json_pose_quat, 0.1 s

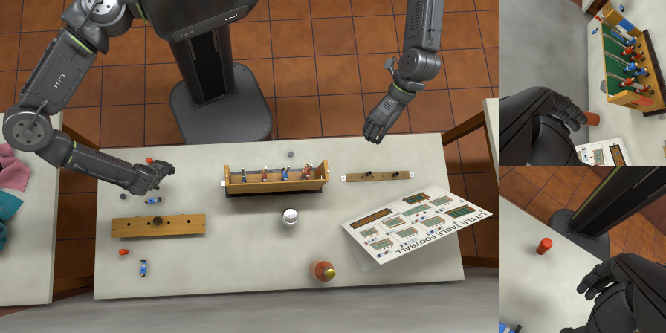R 348 -305 767, 29 -14 -95, -78 54 -32, 42, tips 12 12 105, 17 67 105, 3 67 105, -11 67 102, -24 69 92. L 502 319 990, 33 9 -94, -26 97 0, 50, tips 12 -8 104, 17 -71 105, 4 -71 105, -10 -71 102, -23 -73 92. Base. Camera 658 -115 1946, -20 8 -98, 39 92 0
{"right": {"position": [0.348, -0.305, 0.767], "rotation": [0.098, -0.460, 0.872, -0.132], "gripper": 0.042, "thumb": [0.012, 0.012, 0.105], "index": [0.017, 0.067, 0.105], "middle": [0.003, 0.067, 0.105], "ring": [-0.011, 0.067, 0.102], "little": [-0.024, 0.069, 0.092]}, "left": {"position": [0.502, 0.319, 0.990], "rotation": [0.170, -0.128, 0.977, 0.025], "gripper": 0.050, "thumb": [0.012, -0.008, 0.104], "index": [0.017, -0.071, 0.105], "middle": [0.004, -0.071, 0.105], "ring": [-0.010, -0.071, 0.102], "little": [-0.023, -0.073, 0.092]}, "base": [0.000, 0.000, 0.000]}

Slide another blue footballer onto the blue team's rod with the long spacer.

{"right": {"position": [0.360, -0.363, 0.730], "rotation": [0.075, -0.543, 0.830, -0.100], "index": [0.017, 0.066, 0.105], "middle": [0.004, 0.067, 0.105]}, "left": {"gripper": 0.051, "thumb": [0.013, -0.007, 0.104], "little": [-0.023, -0.072, 0.092]}}
